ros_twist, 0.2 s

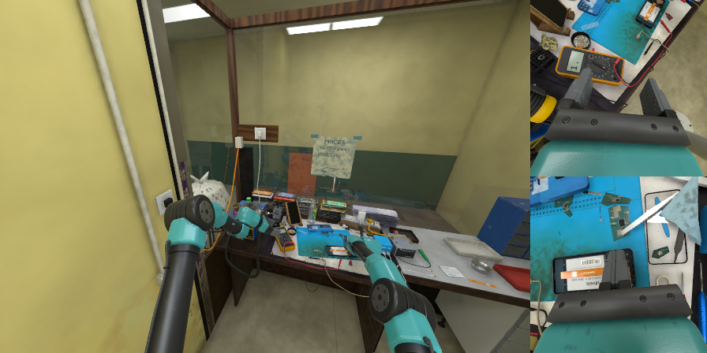R 979 -77 47, 71 28 -65, 37 -93 1, 0. L 797 329 165, 55 -61 -57, -75 -67 -1, 76. Camera 54 39 780, 84 39 -37, 42 -91 0

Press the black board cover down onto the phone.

right_twist: {linear: {x: -0.023, y: -0.001, z: 0.112}, angular: {x: 0.03, y: -0.08, z: 0.21}}
right_gripper: {position: 0.040}
left_twist: {linear: {x: 0.000, y: 0.000, z: 0.000}, angular: {x: 0.00, y: 0.00, z: 0.00}}
left_gripper: {position: 0.076}
